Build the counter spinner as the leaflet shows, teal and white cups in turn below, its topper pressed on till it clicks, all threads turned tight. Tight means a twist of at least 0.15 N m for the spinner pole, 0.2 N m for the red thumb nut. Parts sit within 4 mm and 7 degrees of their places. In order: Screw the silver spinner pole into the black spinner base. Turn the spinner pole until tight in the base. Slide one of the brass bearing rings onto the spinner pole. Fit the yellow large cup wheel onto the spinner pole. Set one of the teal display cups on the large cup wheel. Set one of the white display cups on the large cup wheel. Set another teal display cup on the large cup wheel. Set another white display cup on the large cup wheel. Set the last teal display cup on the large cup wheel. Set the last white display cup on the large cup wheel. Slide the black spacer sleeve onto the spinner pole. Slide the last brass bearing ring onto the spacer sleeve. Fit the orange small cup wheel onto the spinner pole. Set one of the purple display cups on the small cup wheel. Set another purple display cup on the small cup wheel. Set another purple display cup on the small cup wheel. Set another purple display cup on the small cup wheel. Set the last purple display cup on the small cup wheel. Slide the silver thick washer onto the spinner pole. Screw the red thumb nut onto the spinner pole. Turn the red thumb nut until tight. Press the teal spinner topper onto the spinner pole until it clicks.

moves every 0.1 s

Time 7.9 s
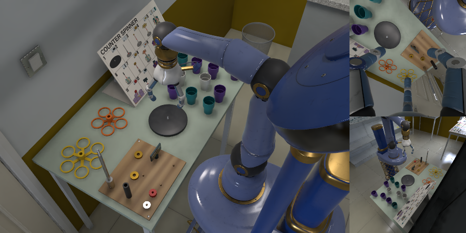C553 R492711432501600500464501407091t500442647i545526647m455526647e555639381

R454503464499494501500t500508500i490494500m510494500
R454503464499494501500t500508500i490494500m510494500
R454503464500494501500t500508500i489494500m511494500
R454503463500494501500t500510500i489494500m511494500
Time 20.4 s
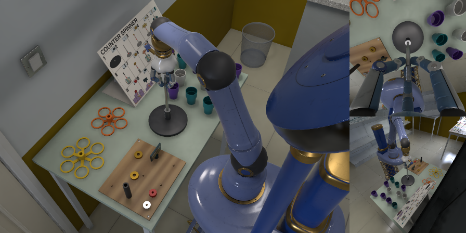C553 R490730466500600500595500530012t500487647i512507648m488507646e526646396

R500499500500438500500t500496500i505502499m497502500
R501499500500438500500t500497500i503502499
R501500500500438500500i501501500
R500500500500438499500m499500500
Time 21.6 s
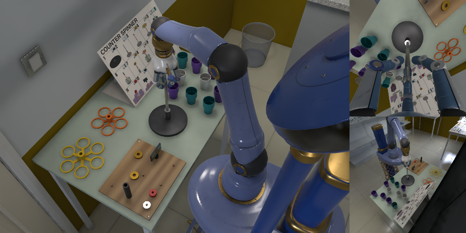C553 R490730466500600500401500514020t500482647i516509647m484509647e533644401

R500500501501438499500
R500500500500438500500
R500500500500438500500
R500500500500438500500
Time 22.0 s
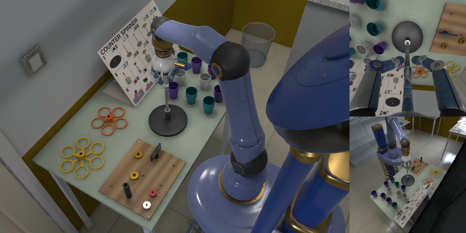C553 R490730466500600500427500432020t500482647i516509647m484509647e535644403

R500500500500438500500
R500499500500438500500
R500499500501442500500
R500500500501463500500
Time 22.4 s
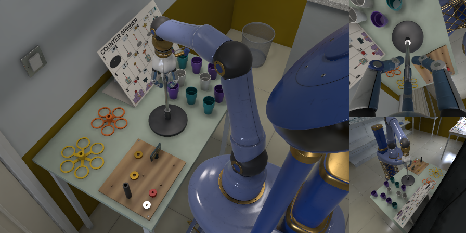C553 R490730466500600500506500400020t500482647i516509647m484509647e536644404

R500500500500486500500
hold
hold
Rt500503500i498498500m502499500
Rt500505500i496497500m504498500
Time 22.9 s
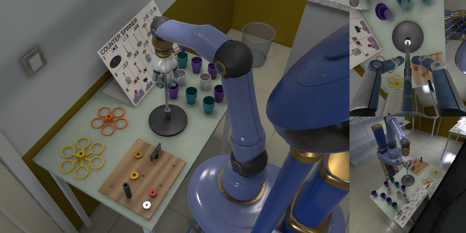C553 R490730466500600500518500402019t500483647i515509647m485509647e537644404

Rt500505500i496497500
Rt500505500i495497500m504497500
Rt500501500i495497500m504497500
Ri495497500m504497500
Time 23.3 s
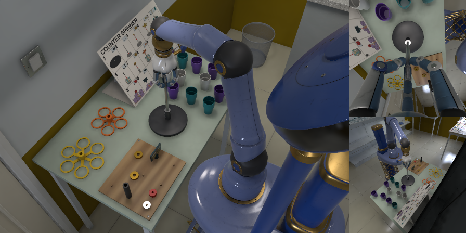C553 R490730466500600500518500402010t500487647i511506647m489506647e537644404

Rt500502499i498499499m501500499
Rt500508497i492496495m507497496
Rt500513494i486493491m513493492
Rt500515492i483490488m516491489
R500500499500504500500m516491490
R500500499500525500500t500511494i486491491m513492492
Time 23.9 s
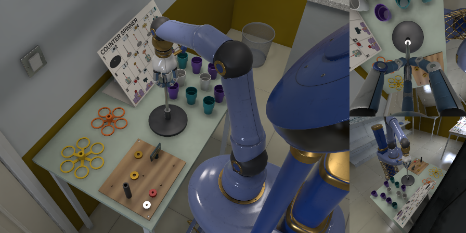C553 R490730466500600500512500401006t500489646i510505646m491506646e537644404

R500499500500547500500t500509495i488493493m510494494
R500499500500559500500t500511495i487493492m511493493
R501500500500562500500t500512494i485492491m513492492
R501500499500562500500t500514493i483491489m514491491
